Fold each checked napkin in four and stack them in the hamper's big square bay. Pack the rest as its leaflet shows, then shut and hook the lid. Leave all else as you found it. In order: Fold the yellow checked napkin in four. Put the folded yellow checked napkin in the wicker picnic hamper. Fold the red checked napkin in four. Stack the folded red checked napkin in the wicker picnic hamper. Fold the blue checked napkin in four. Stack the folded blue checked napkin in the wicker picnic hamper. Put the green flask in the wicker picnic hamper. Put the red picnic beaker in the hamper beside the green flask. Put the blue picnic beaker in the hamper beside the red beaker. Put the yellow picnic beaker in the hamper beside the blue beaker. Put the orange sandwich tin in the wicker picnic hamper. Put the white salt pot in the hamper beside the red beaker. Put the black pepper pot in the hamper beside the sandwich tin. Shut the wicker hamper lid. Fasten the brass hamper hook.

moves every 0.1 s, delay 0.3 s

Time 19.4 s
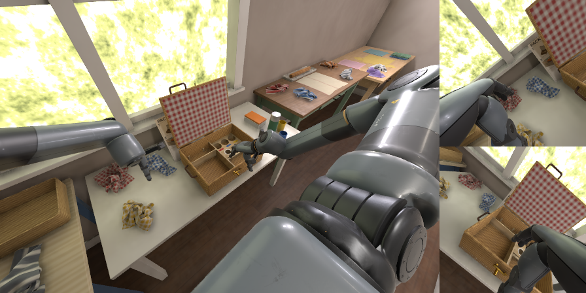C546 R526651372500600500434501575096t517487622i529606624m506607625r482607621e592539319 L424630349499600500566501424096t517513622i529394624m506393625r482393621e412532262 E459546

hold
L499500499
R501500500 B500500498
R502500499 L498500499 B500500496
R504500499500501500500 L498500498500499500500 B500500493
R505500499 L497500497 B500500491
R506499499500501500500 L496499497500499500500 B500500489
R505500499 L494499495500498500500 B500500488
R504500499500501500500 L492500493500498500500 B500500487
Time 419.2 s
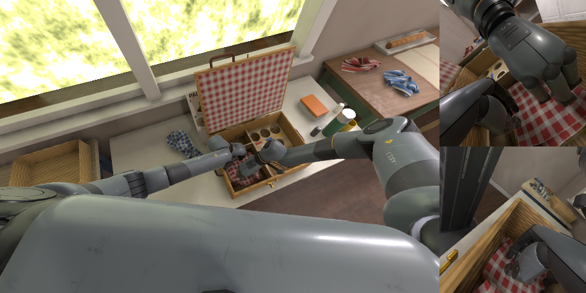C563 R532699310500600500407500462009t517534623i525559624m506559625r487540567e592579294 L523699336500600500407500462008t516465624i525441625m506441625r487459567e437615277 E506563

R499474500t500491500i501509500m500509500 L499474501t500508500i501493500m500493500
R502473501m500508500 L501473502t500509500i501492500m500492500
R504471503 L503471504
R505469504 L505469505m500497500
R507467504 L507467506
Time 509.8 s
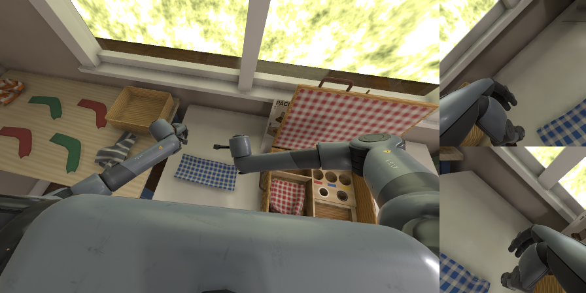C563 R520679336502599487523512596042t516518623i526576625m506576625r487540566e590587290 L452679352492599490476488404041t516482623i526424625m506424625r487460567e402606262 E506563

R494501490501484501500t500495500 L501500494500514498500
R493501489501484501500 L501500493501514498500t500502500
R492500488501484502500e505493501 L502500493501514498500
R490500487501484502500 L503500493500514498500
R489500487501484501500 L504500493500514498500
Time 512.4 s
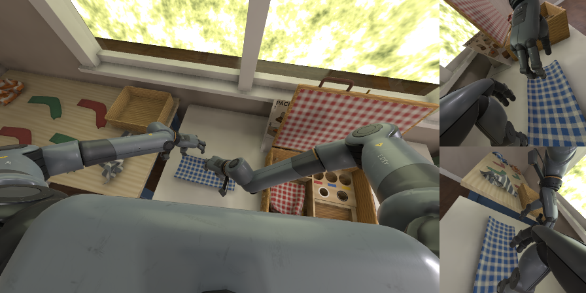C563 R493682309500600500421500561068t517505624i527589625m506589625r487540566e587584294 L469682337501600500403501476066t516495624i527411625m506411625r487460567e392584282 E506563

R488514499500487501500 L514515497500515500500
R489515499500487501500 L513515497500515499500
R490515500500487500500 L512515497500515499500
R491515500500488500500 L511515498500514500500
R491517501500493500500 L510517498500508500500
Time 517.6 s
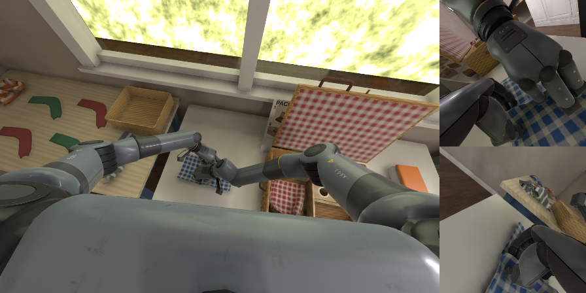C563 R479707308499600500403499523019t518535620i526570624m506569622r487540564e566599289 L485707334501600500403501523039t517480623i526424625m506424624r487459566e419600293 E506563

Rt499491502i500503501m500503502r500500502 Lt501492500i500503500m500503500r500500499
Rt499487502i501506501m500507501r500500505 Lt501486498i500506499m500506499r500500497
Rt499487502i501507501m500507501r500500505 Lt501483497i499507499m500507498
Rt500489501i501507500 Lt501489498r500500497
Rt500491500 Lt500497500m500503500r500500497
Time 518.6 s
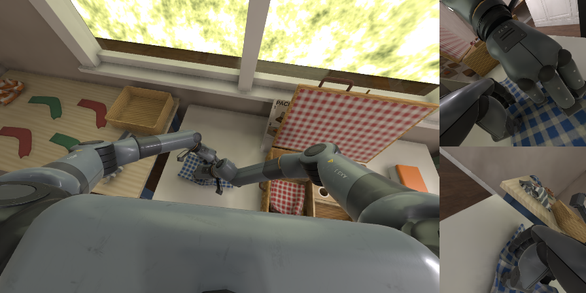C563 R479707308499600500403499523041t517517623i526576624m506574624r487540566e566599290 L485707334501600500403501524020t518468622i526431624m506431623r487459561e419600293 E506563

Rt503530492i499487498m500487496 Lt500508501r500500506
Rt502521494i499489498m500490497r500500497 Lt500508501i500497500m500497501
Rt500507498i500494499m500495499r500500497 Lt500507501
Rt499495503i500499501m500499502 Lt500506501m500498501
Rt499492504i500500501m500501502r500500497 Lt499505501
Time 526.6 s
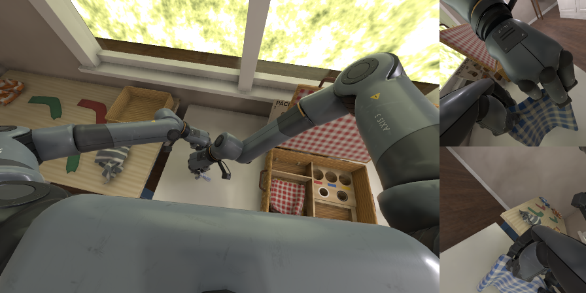C563 R480663306500600500400500497000t517541622i524557624m506556624r486543556e570556311 L480663332500600500400500497000t517459622i524444625m506445623r486457556e391577288 E506563

R505487498500485499500 L492487495500484500500
R506488498500485499500 L492488494500485500500
R505491498500489500500 L494491495500489500500
L497496498
hold
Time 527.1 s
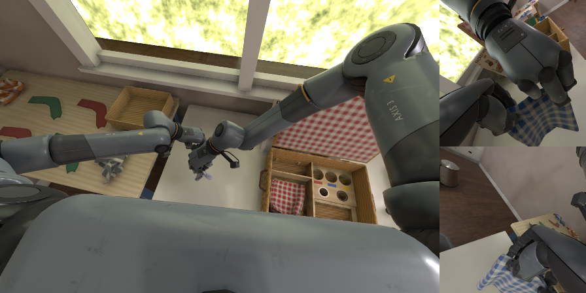C563 R483656305500600500405500469000t517541622i524557624m506556624r486543556e568546312 L476656329500600500405500469000t517459622i524444625m506445623r486457556e384573279 E506563

R500500501
hold
hold
hold
hold
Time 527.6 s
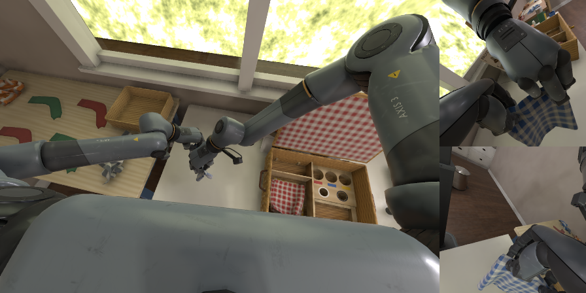C563 R484654304500600500407500462000t517541622i524557624m506556624r486543556e567543312 L474654329500600500407500463000t517459622i524444625m506445623r486457556e382573275 E506563

hold
hold
hold
hold
hold
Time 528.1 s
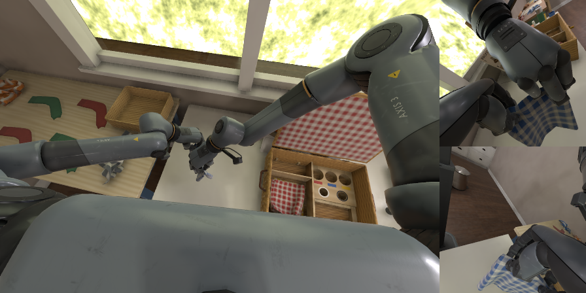C563 R484654304500600500407500463000t517541622i524557624m506556624r486543556e567543312 L475654329500600500407500463000t517459622i524444625m506445623r486457556e382573275 E506563

hold
hold
hold
hold
hold
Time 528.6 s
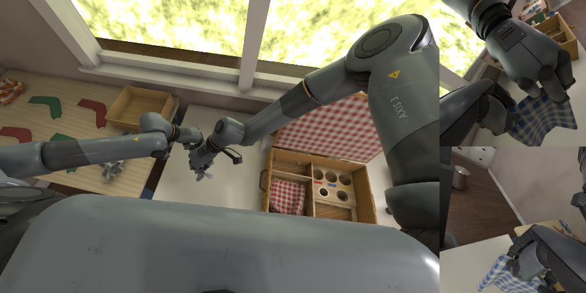C563 R484654304500600500407500463000t517541622i524557624m506556624r486543556e567543312 L475654329500600500407500463000t517459622i524444625m506445623r486457556e382573275 E506563

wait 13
Li498519492
hold
hold
hold
hold
hold
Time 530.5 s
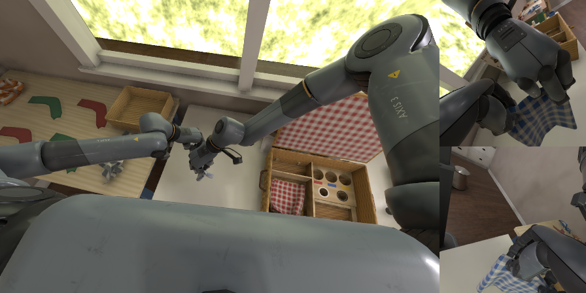C563 R484654304500600500407500463000t517541622i524557624m506556624r486543556e567543312 L475654329500600500407500463000t517459622i524444625m506445623r486457556e382573275 E506563

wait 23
B500500498
B500500490
B500500477
L501500500 B500500462
R502500500 B500500450
R503500500 L503500500 B500500440
B500500434
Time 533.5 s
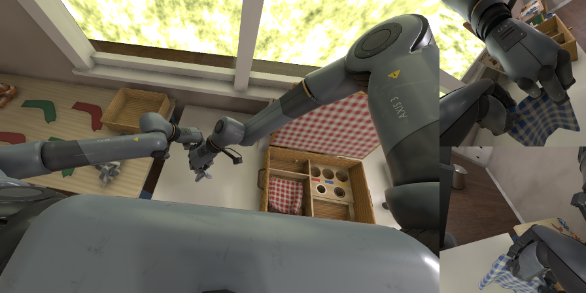C563 R484654304500600500407500463000t517541622i524557624m506556624r486543556e566543313 L475654329500600500407500463000t517459622i524444625m506445623r486457556e382573274 E506563

B500500429
B500500426
L500499500 B500500425
B500500427
B500500432
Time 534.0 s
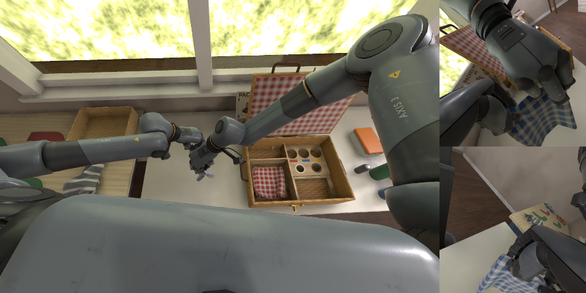C563 R484654304500600500407500463000t517541622i524557624m506556624r486543556e567543312 L475654329500600500407500463000t517459622i524444625m506445623r486457556e382573275 E506563

B500500440
B500500450
L499500499 B500500461
L498500499 B500500474
Rt505530485 B500500487
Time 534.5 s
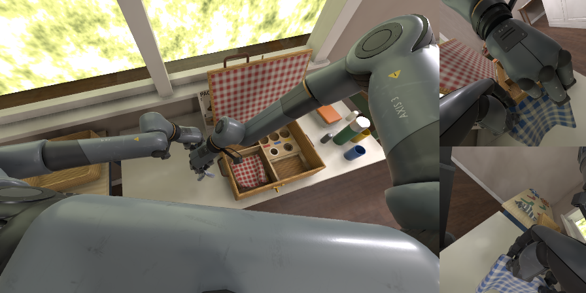C563 R484654304500600500407500463000t517541622i524557624m506556624r486543556e565543313 L475654329500600500407500463000t517459622i524444625m506445623r486457556e381573273 E506563

R498500500 L498500500
hold
Rm500485492
hold
hold
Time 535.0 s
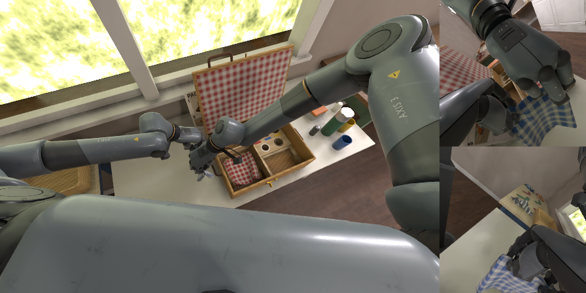C563 R484654304500600500407500463000t517541622i524557624m506556624r486543556e567543312 L475654329500600500407500463000t517459622i524444625m506445623r486457556e382573275 E506563

hold
hold
hold
hold
hold
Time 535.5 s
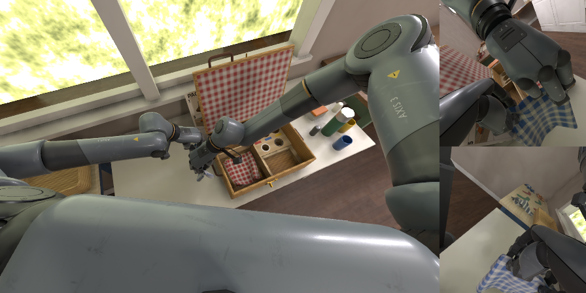C563 R484654304500600500407500463000t517541622i524558625m506557624r486543556e567543312 L474654329500600500407500463000t517459622i524444625m506445623r486457556e382573275 E506563

hold
hold
hold
hold
hold
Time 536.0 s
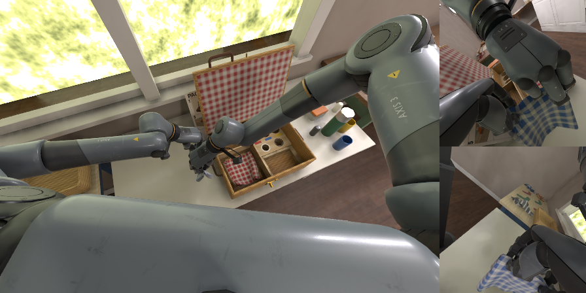C563 R484654304500600500407500463000t517541622i524558625m506557624r486543556e567543312 L475654329500600500407500463000t517459622i524444625m506445623r486457556e382573275 E506563

hold
hold
hold
R507499499 L507499499
R515499498 L514499498
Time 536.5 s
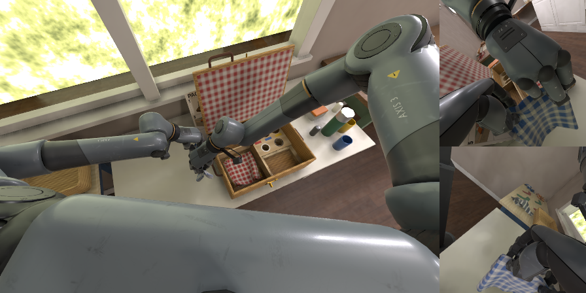C563 R484654304500600500407500463000t517541622i524558625m506557624r486543556e567543312 L475654329500600500407500463000t517459622i524444625m506445623r486457556e382573275 E506563

R519499497m500484492 L518499498
R519499498 L518499498
R518500498i499482493 L517499499
R517500499 L516500499500499500500
R517500499499499500500 L517500500
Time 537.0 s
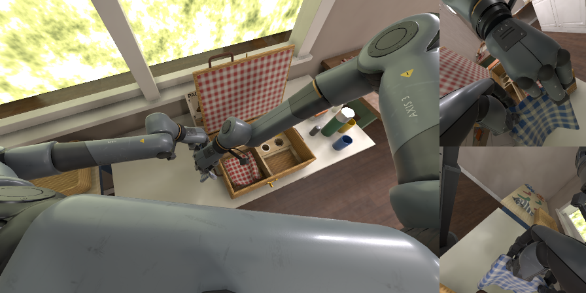C563 R489654304500600500407500463000t517541622i524558625m506557624r486543556e572543311 L480654328500600500407500463000t517459622i524444625m506445623r486457556e384576276 E506563

R517500500t505531484 L517500500
R518500500 L517500501
R518500501 L517500501
R518501501 L518501502500500501500
R518503501 L517503502
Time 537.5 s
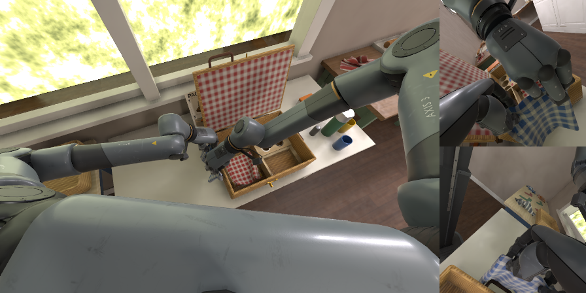C563 R499654303500600500408499462000t517541623i524557625m506556624r486543556e580542309 L490654328500600500408500462000t517459622i524444625m506445623r486457556e389584279 E506563

R519506502500500501500 L518505502500500501500
R519508503499500502500 L518507503500500502500
R519509503 L519509503
R518510503499500501500 L518510504499500501500
R517511504499500501500 L516511504499500502500
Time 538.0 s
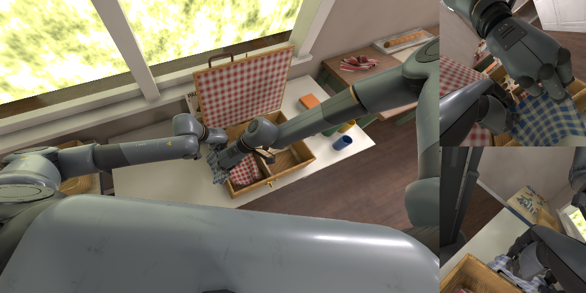C563 R509656304498600499408498462000t517541623i524557625m506556624r486543556e588542305 L500656329498600499408498462000t517459622i524444625m506445623r486457556e397590283 E506563

R516511504499500502500 L515511504
R515512504 L514511504500500501500
R513513503500500502500 L513512504500500502500
R513513503499500502500 L512513504499500502500
R512514503499500502500 L512514504499500502500
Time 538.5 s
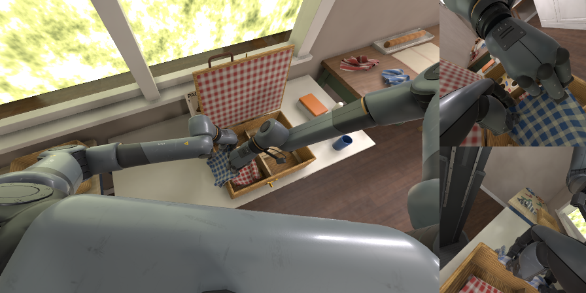C563 R519661306495600498408495462000t517541623i524557625m506556624r486543556e595548301 L509661331495600498408495462000t517459622i524444625m506445623r486457556e407596287 E506563

R511515504499500502500 L511515504500500502500
R511516504499500502500 L511516504500500502500
R511516504499500502500 L511516504499500502500
R511515504500500502500 L510515504499500502500
R511515504500500502500 L510515504499500502500
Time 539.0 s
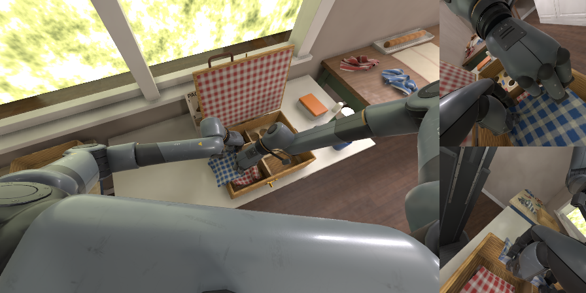C563 R525669309491600496408490462000t517541623i524557625m506556624r486543556e599555298 L515669333491600496408490462000t517459622i524444625m506445623r486457556e416600290 E506563

R511515504499500503500 L511515504499500503500
R510515504498500503500 L511515505499500503500
R511515504499500503500 L510515505499500503500
R511515504499500503500 L510514505500500503500
R510515504499500503500 L510514504500500503500
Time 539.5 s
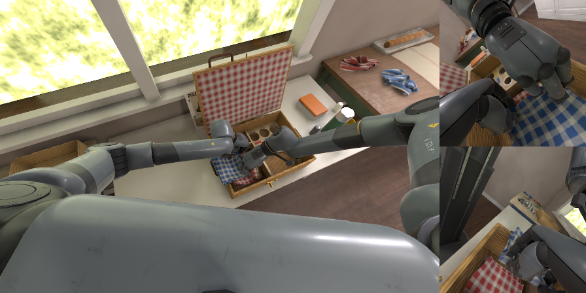C563 R531678311486599494409485462000t517541623i524557625m506556624r486543556e600564295 L521678335486599494409485462000t517459622i524444625m506445623r486457556e426603293 E506563

R510514504499500502500 L510514504499500503500
R511513504499501502500 L510513504499500503500
R511512504499501503500 L510512504499500503500
R510512504499500503500 L510512504499500503500
R511512504499500503500 L511511505499500503500
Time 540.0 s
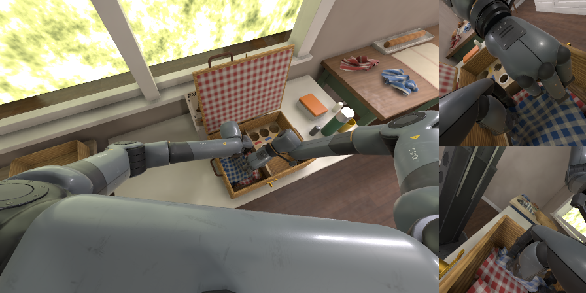C563 R536686313481598492410479462000t517541622i524557625m506556624r486543556e599572292 L527686338480598492410479462000t517459622i524444625m506445623r486457556e437604295 E506563

R511511504499500503500 L511511505499501503500
R511510504499500503500 L511511504499500503500
R511509504499500503500 L510509504499500503500
R506506502 L506505503
hold
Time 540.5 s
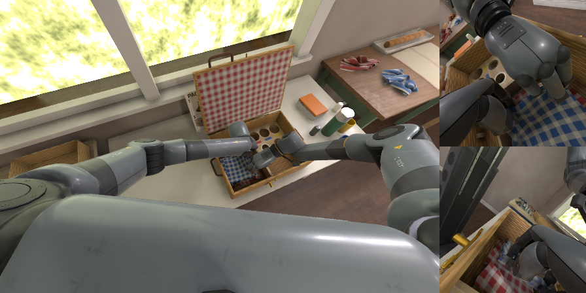C563 R542692315475596489411473463000t517541622i524557625m506556624r486543556e596580290 L532692340475596490411473463000t517459622i524444625m506445623r486457556e450604296 E506563

hold
R500499500
hold
hold
hold
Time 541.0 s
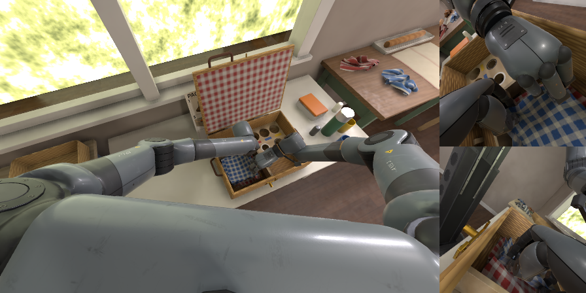C563 R544694316473596489412471463000t517541622i524557625m506556624r486543556e594584289 L535694341473596489412470463000t517459622i524444625m506445623r486457556e457603296 E506563

hold
hold
hold
hold
hold
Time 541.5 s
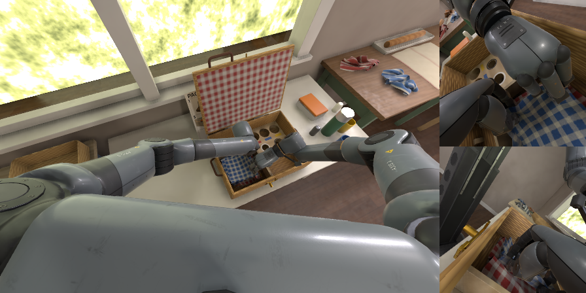C563 R544694316473596489412471463000t517541622i524557625m506556624r486543556e594584289 L534694341473596489412470463000t517459622i524444625m506445623r486457556e457603296 E506563

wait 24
L501500500
R504499499 L504499499
R509498499 L508498499
R509498499 L508498499
R507498499 L506499500m500514493
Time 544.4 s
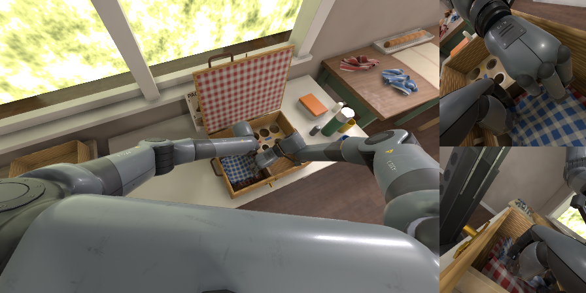C563 R544694316473596489412471463000t517541622i524557625m506556624r486543556e595584289 L535694341473596489412471463000t517459622i524444625m506445623r486457556e457603296 E506563

Rt503522490i499487494m500489494r500499503 Lt503480491i499513494m500509495r500501502
Rt501504498i500497498m500498498r500499505 L500500500t501496498i500502498m500500499r500501505
Rt500492501i500504500m500505500r500497507 Lt500508502i501494500m500493501r500502509
Rt500490501i501506500m500506500r500498507 Lt500511502i501493500m500493501r500501508
Rt500489501m500506501r500500506 Lt499512502m500493501
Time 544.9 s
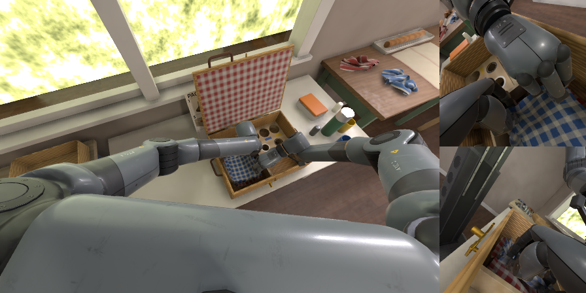C563 R548694316473596489412471463000t517541622i524557625m506557624r487542558e596583288 L538694340473596489412470463000t517459622i524444625m506445624r487458557e460602296 E506563

Rt500495501m500503501r500500503 Lt500505501i500498500m500493502r500500502
Lt500501500m500493502
Ri500499500m500499500 Lm500493502
R500501500t500501500i500499500m500499500 Lm500492502
hold
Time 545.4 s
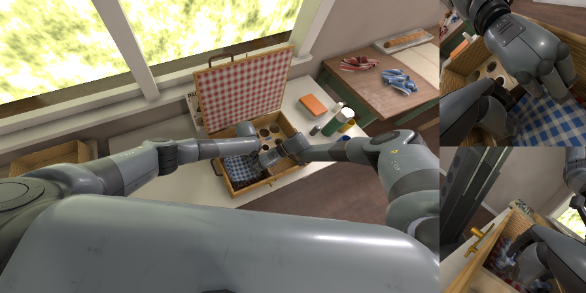C563 R548693316473596489412471463016t517530624i525563624m506563625r487540566e597583289 L538694340473596489412471463014t517470624i525437625m506440624r487459566e460602296 E506563

R501501501 L502501501m500492502
Rt500499500i500501500m500501500 Lt500501500i500499500m500491501
R501500501 L503500501
R502498501500500499500 L504499502500500499500m500490502
R503496502 L505496502500500498500m500490502
R503494502501500498500 L506494502m500490503
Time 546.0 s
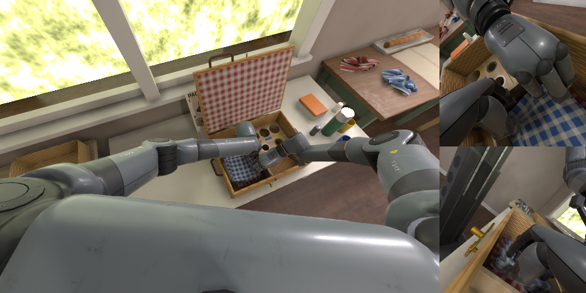C563 R548694316473596489412471463015t517531624i525562624m506562625r487540566e597583289 L538694341473596489412471463014t517469624i525437625m506439624r487460566e460602297 E506563

R502493501 L506492501500500499500m500491502
R503491501501500498500t500498500i500502500m500502500 L505490501501500498500t500502500i500498500m500490502
R501486501501500496500 L502486500501500496500e486499505
R499481500502500494500i500502500 L500481500502500494500
R497476501502500494500 L498476501502500494500m500503499
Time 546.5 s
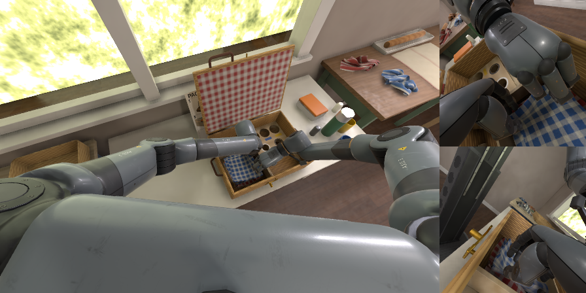C563 R549691316476596490411474463017t517530624i525563624m506563625r487540566e599579289 L539691341475596490411473463018t517470624i525437625m506434625r487460566e458602297 E506563

R497472501502500494500t500498500i500502500m500502500 L497473501502500494500t500503500i500497500
R497472500503500494500t500497500i500503500m500503500 L496472500503500493500m500504499
R496473499503500494500e505468505 L495473500503500494500m500502499
R494472499502500494500 L494473499502500494500
R492472498502500494500e504473501 L493472499502500494500
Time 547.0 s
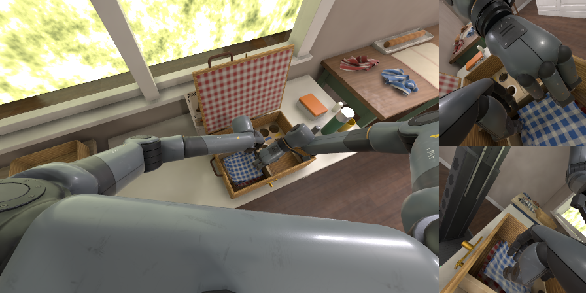C563 R549680317485599494409484462021t517528624i525566624m506565625r487540566e604566290 L539680342485599494409484462024t517472624i525434625m506430625r487460566e447602298 E506563

R490472497502500494500e504475499 L490471497502500494500
R490472497502500495500e503478500 L490473497502500495500
R494482498501500497500e502487500 L494483498501500497500
hold
hold
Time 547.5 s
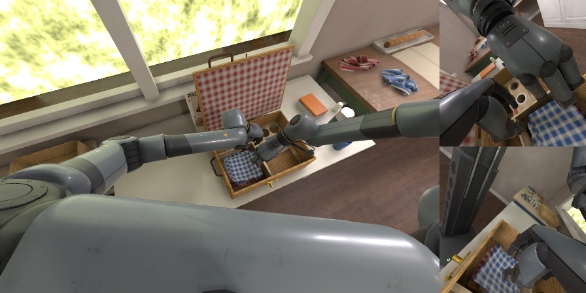C563 R545665316497600499408497462026t516525624i525568624m506568625r487540566e607550291 L536665341497600499408497461026t517475624i525432625m506432624r487460566e433602297 E506563

hold
hold
hold
Le497493507
R499500500 Le495481518
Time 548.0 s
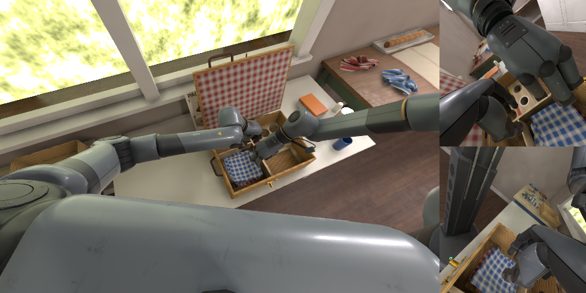C563 R544660316500600500408500462026t516525624i525568625m506568625r487540566e607546291 L534660341500600500408500461026t517475624i525432625m506432624r487460566e430601297 E506563

Le495473524
Le497471524
Le499471522
L499500499e502471521
R502499500500501500500 L498499498499500498500e500475516
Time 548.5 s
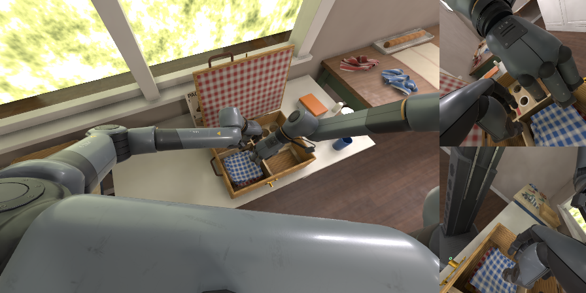C563 R544660316500600500408500462026t516525624i525568625m506568625r487540566e607546291 L534660341500600500408500461026t517475624i525432625m506432624r487460566e428594303 E506563

R510498502500505500500 L495497498497500492500e490487504
R516497503500508500500 L492495498495499488500
R518497503500509501500 L490495497494499486500
R518498503500509501500 L491495497493499485500
R519498504501510500500 L491495497493499486500
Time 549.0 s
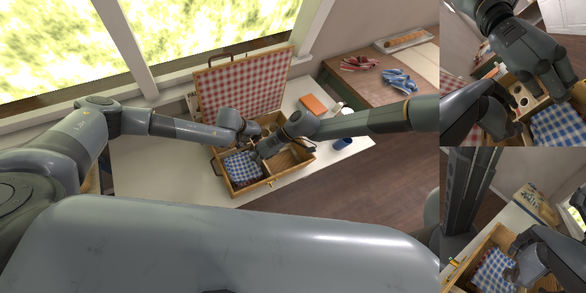C563 R546660317500600500406500465026t516525624i525568625m506568625r487540566e608546290 L533660340505600498408504461026t517475624i525432625m506432624r487460566e427581312 E506563

R519498504501510500500 L491495497494499486500
R518497504500509501500 L491495497494499486500
R518497505500509501500 L491495497494498486500
R518498504501510500500 L491495497494496486500
R518498504501510500500 L490495496495495486500
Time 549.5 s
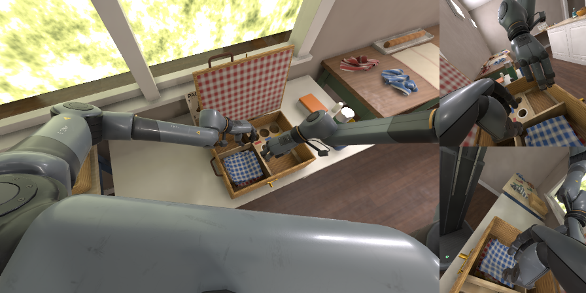C563 R556659319499600501402499482026t516525624i525568625m506568625r487540566e615545282 L529657338531594487412523458026t517475624i525432625m506432624r487460566e416582307 E506563

R517497504500509501500 L490493495495494486500
R517497503500509501500 L490493495495494487500
R518497504500510501500 L491494496495494487500e489512483
R517498504501510500500 L491495496495494486500
R516498503501509500500 L492496496495495486500
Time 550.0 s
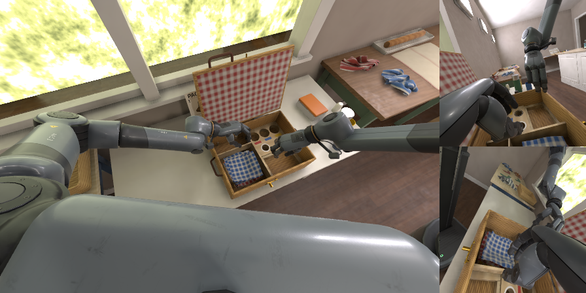C563 R565658321498600502400498499026t516525624i525568625m506568625r487540566e619544275 L525654337554582481423539450026t517475624i525432625m506432624r487460566e408584301 E506563

R515498503500509501500 L492495496495494487500
R514498504500510501500 L492496496496492488500
R514498503500510500500 L491497496496491488500
R513498502501509500500 L491496497495490488500
R513498503501509501500 L492496497495490489500
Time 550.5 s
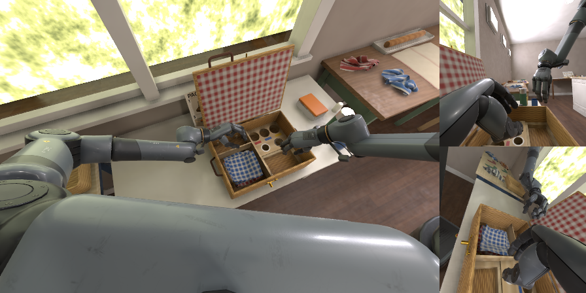C563 R575656324497600503402497519026t516525624i525568625m506568625r487540566e623543268 L521649334576562482443552437026t517475624i525432625m506432624r487460566e403589292 E506563

R512498502500510501500 L492497498496490489500
R512498503500510500500 L491498498496490488500
R511499502501509500500 L491499498495490488500
R510499502501509500500 L492500498495490489500
R509499502500510501500 L492501498496489491500
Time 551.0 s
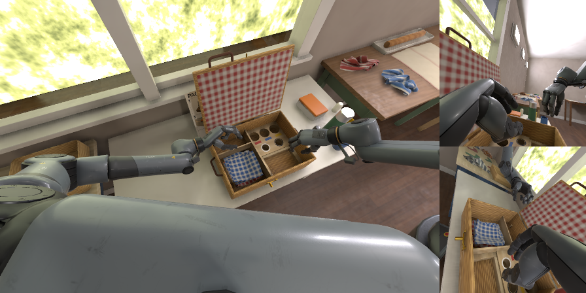C563 R582655325497600503407496537026t516525624i525568625m506568625r487540566e625543262 L516647333590542493468556424026t517475624i525432625m506432624r487460566e400596280 E506563

R509498502500510501500 L492501498495487492500
R508499501501509501500 L492502497495487491500
R508499501501509500500 L492502497495487491500
R507499501500510500500 L492503498495487492500
R506499501500510500500 L492503498495487492500
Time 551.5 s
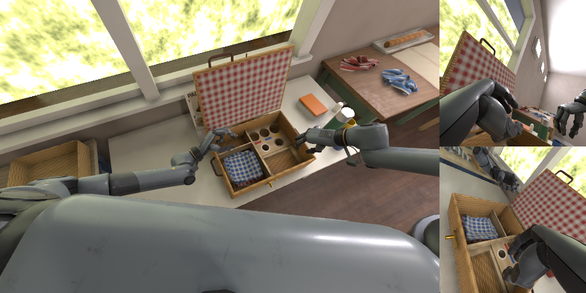C563 R587654327496600504415495553026t516525624i525568625m506568625r487540566e626543257 L512646333597524510496552415026t517475624i525432625m506432624r487460566e401603268 E506563

R506499502501509500500 L491503498495487492500e508509481
R506499501501509501500 L492503498495486492500e508508481
R506499501500509501500 L492503498494486494500
R505499501500510501500 L493504497494486495500
R505499501501510500500 L492505497494485495500
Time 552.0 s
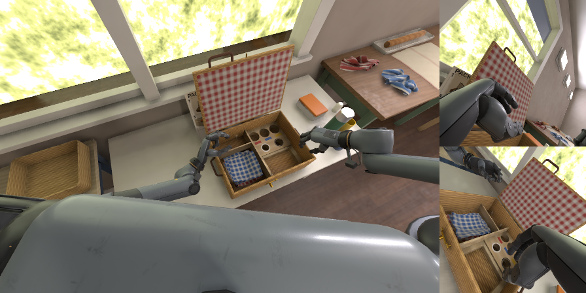C563 R591654328497600506426494567026t516525624i525568625m506568625r487540566e627543252 L507647332594510532525542413026t517475624i525432625m506432624r487459566e404609256 E506563

R504500500501509500500 L492506497494485496500
R504499501500509500500 L492506497493485496500
R504499501500510501500 L492506498493485496500
R503499501501510501500 L493507498494485496500
R503500500501509500500 L494506498494485496500
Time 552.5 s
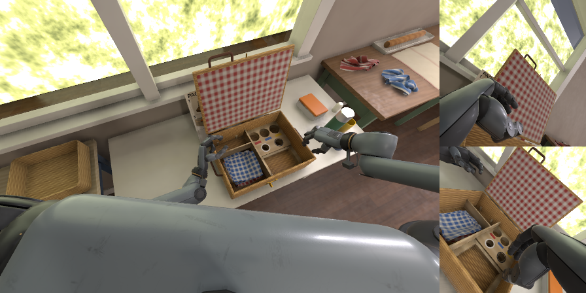C563 R594653328497600507440492580026t516525624i525568625m506568625r487540566e628545246 L502650332583506556552529420026t517475624i525432625m506432624r487460566e411613243 E506563

R503500501500508500500 L494506497493486497500
R502499501500508501500 L494505497493488498500
R501499502501508500500 L494505498494488499500
R501500501501508500500 L494506498494488499500
R502500500500507500500 L495506498493488499500e516502492
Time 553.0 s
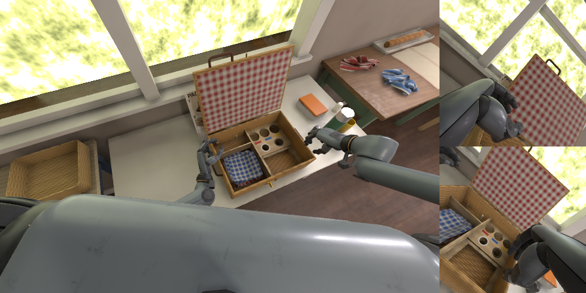C563 R596653329497600508455492589026t516525624i525568625m506568625r487540566e629551238 L497653331565509576574515435026t517475624i525432625m506432624r487460566e420616233 E506563

R501500500500507501500 L495505498493487499500
R501500501500508501500 L496506498493487499500
R501500500500508500500 L496507498493488499500e515503498
R501500500501507500500 L496506499494488499500e512503503
R500500500501506500500 L496505499495489499500e510503504
